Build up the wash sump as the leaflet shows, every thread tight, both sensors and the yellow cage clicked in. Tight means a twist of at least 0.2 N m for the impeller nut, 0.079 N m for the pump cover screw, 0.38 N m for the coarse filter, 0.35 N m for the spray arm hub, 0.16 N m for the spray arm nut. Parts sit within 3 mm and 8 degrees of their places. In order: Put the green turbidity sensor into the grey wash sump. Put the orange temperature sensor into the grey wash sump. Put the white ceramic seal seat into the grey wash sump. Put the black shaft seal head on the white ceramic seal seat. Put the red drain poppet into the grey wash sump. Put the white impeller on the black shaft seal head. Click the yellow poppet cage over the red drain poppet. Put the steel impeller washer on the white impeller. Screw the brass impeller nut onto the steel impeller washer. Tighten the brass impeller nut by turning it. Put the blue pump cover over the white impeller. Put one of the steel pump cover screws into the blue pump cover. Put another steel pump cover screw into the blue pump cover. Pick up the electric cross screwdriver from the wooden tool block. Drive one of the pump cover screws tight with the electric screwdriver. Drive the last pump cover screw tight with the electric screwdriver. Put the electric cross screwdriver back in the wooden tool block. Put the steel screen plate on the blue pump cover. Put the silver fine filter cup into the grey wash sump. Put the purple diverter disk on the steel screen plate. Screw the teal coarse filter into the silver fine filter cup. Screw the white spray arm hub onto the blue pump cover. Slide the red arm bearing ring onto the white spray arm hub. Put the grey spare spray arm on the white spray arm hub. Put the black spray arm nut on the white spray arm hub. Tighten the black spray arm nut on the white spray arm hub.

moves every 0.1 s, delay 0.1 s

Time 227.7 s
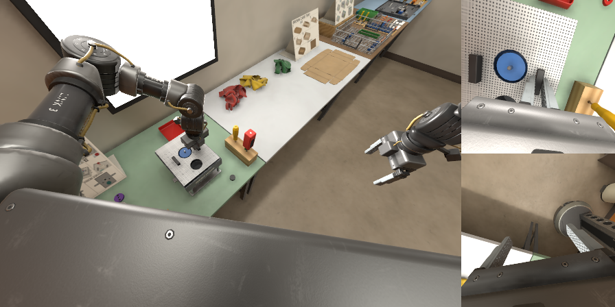C559 R621621308500600500479500402110e652533259 L459655351485598514572501569013e419552340

L500508499
L500504499
hold
L500500500501500500500
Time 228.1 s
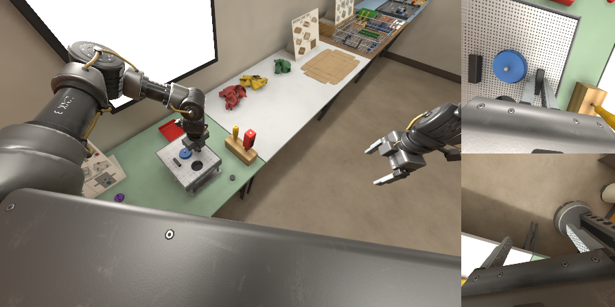C559 R621621308500600500479500402110e652533259 L459658351485598514572501569013e420555340

hold
hold
L499500499500500500510
L499500499500500500506
hold
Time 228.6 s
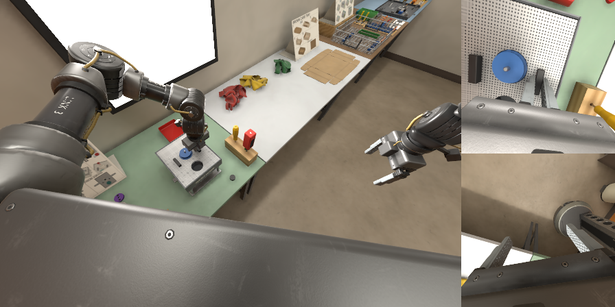C559 R621621308500600500479500402110e652533260 L459659352486598515572500569013e419555340

L500499500
hold
hold
L500497500
L500493500
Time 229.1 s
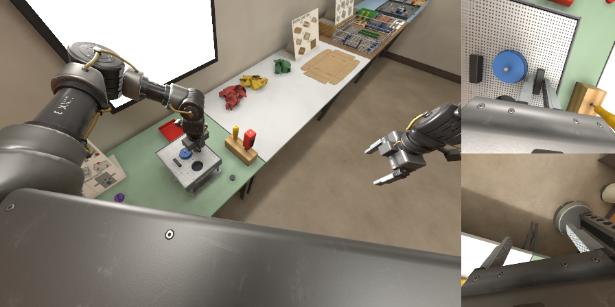C559 R621621308500600500479500402110e652533260 L458658352485598515572500569019e419555340

L500486500
L500478500e497482501
L499479500e499481500
hold
